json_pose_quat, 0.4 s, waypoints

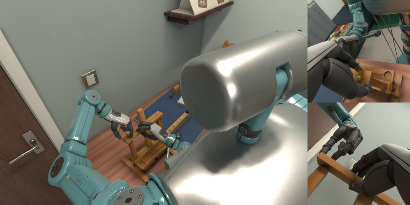R 463 49 1053, 79 50 -36, 33 14 93, 8, tips 14 35 124, 26 58 125, 8 59 125. L 454 130 1076, -14 2 -99, 43 90 -4, 18, tips 15 -24 125, 14 -71 126, 6 -43 74. Base. Camera -80 253 1696, 68 -36 -64, -50 -86 -6
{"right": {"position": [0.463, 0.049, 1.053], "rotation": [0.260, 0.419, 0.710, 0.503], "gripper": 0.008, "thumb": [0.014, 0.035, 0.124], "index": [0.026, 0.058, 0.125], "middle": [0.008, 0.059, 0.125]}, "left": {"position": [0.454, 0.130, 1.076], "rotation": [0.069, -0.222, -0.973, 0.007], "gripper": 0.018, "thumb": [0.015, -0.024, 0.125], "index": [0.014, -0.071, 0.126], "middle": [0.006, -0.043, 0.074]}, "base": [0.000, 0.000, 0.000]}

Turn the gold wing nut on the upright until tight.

{"right": {"position": [0.463, 0.048, 1.046], "rotation": [0.258, 0.420, 0.715, 0.496], "gripper": 0.000, "thumb": [0.015, 0.062, 0.112], "index": [0.021, 0.041, 0.118], "middle": [0.005, 0.041, 0.116]}, "left": {"position": [0.455, 0.136, 1.076], "rotation": [0.068, -0.263, -0.962, 0.008], "gripper": 0.015, "thumb": [0.015, -0.023, 0.125], "index": [0.016, -0.065, 0.125], "middle": [0.006, -0.043, 0.073]}}
